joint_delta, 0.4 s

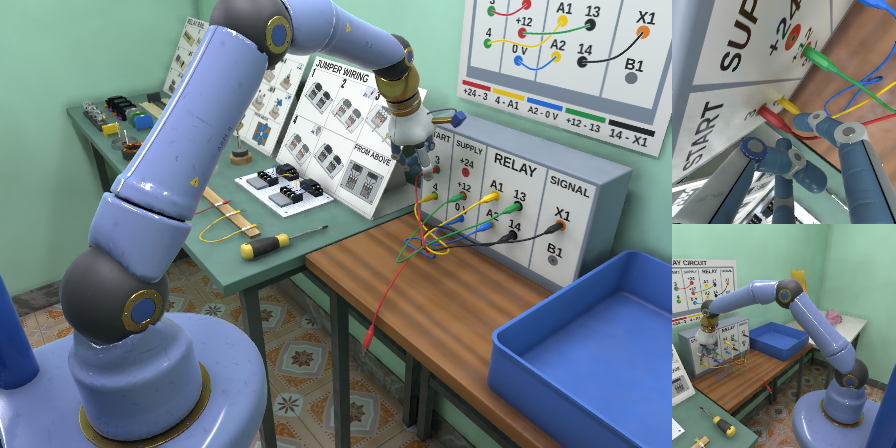R joints -12 38 2 74 -10 45 -159, 694 122 147, 39 -1 -92, -92 3 -39, 28, tips 0 28 100, 17 10 146, -17 9 147. Torso joints 468. Base. Camera -34 -523 582, 53 68 -50, 78 -62 -2

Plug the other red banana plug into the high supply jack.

R479393453631536486587501t500501502i500500500m500500500
